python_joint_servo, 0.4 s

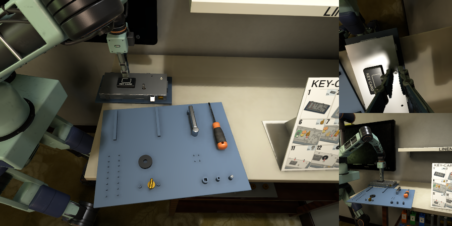R joints -1 59 76 121 -68 63 -79, 247 346 60, 0 1 -100, -21 98 1, 15. Torso joints 309. Base. Camera 506 -229 613, -7 59 -81, 99 17 3
arm.servo_j([-0.011, 1.023, 1.331, 2.120, -1.190, 1.102, -1.379])
arm.gripper.move(0.015)
torso.move(0.309)
base.move(0.000, 0.000, 0.000)

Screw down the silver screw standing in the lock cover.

arm.servo_j([-0.031, 0.959, 1.281, 2.119, -1.138, 1.040, -0.962])
arm.gripper.move(0.000)
torso.move(0.308)
